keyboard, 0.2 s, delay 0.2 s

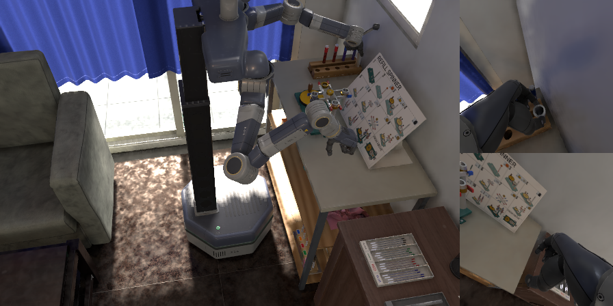R 364 1026 903, 0 100 0, 99 0 17, 33, tips 15 14 124, 15 79 125, 7 44 74, -10 40 66, -22 40 60. L 626 1145 1662, 47 88 7, 15 0 -99, 13, tips 15 -25 124, 15 -63 125, 6 -44 68, -10 -40 61, -21 -40 55. Base. Camera 2069, -1 75 66, 100 2 0

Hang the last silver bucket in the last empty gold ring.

L> a19 r26 s27 e5 x13 middle 0 0 -2 ring 0 -1 -1 little 0 -1 -1
